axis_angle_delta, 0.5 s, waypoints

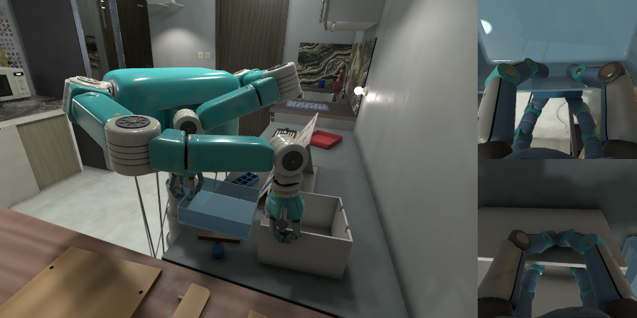R 540 -2 102, 8 8 -99, -99 15 -7, 12, tips 0 -8 122, 6 0 123, 0 17 123, -18 0 122. L 247 -103 106, -5 -4 -100, 99 -14 -4, 29, tips 0 21 121, 21 0 122, 0 -22 122, -21 0 122. Base. Camera 799 -376 504, -69 59 -42, 63 77 4

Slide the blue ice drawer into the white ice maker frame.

right position: 0.4 0.4 1.0; rotation: -0.41 0.91 0.00 3.3; gripper: 0.5; thumb: 0.0 0.4 -0.2; index: -0.8 0.0 -0.4; middle: 0.0 -0.7 -0.3; ring: 0.6 0.0 -0.3
left position: 0.0 0.0 0.0; rotation: 0.59 -0.81 0.01 0.3; gripper: 1.4; thumb: 0.0 -2.3 -1.3; index: -3.4 0.1 -2.5; middle: 0.1 3.5 -2.4; ring: 3.4 0.1 -2.3
base: 0.0 0.0 0.0
